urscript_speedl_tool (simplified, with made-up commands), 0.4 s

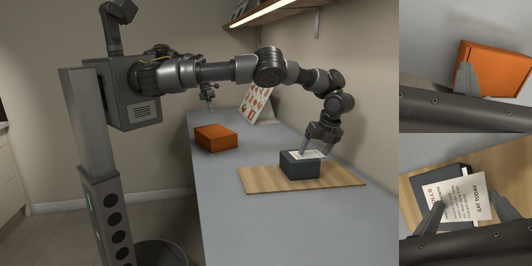R 401 401 872, -25 94 25, 97 25 4, 80. L 43 339 1406, 18 97 -15, 38 -21 -90, 0. Base. Camera 490, -2 31 95, 100 8 0

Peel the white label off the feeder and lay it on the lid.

right: speedl(in_tool([0.011, -0.028, -0.038, 0.00, -0.01, -0.02]), a=5)
right: rq_move(70)
left: speedl(in_tool([0.000, 0.000, 0.000, 0.00, 0.00, 0.00]), a=5)
left: rq_move(255)
set_base([0.000, 0.000, 0.000])
